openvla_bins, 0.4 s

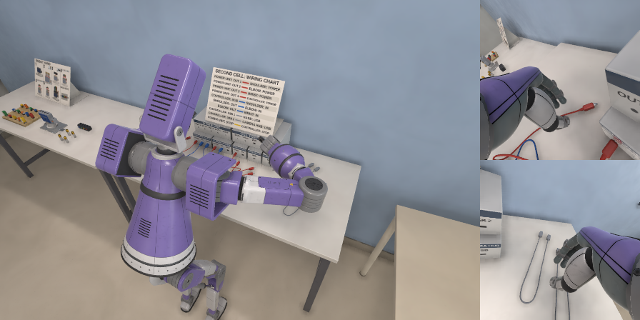R 215 24 1295, 1 65 76, 90 -33 27, 25, tips 15 26 125, 24 67 125, 7 67 125, -10 40 66. L -355 -168 1670, 10 66 74, 67 51 -55, 23, tips 15 -28 124, 24 -66 126, 6 -66 125, -10 -40 66. Base. Camera 1113, -3 -72 -69

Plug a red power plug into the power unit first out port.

128 128 128 128 128 128 68 128 128 128 128 128 128 128 128 128 128 128 128 115 132 155 131 152 154 61 128 128 128 128 128 128 128 128 128 128 128 128 128 128 128
